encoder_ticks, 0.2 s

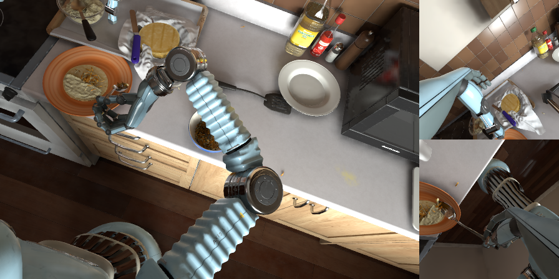R joints 73 45 -46 92 125 -86 164, 431 60 198, -5 100 -4, -54 -6 -84, 0, tips 15 80 126, 24 92 127, 6 92 127, -11 89 121, -27 92 106. L joints 99 43 -40 91 56 -104 55, 597 47 383, 0 0 -100, -100 0 0, 108, tips 16 -23 126, 25 -155 127, 6 -155 127, -11 -156 122, -28 -156 103. Torso joints 406. Camera 184 -206 785, 40 -1 -92, 32 -94 15
2874,2557,1528,3100,3466,1064,3918,0,15,80,126,24,92,127,6,92,127,-11,89,121,-27,92,106,3175,2542,1591,3078,2690,867,2671,108,16,-23,126,25,-155,127,6,-155,127,-11,-156,122,-28,-156,103,406

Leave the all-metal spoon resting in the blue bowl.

2842,2635,1559,3131,3489,1019,3875,0,18,100,117,21,78,121,6,86,124,-11,86,120,-27,92,106,3176,2542,1591,3079,2689,867,2671,108,16,-23,126,25,-155,127,6,-155,127,-11,-156,122,-28,-156,103,406
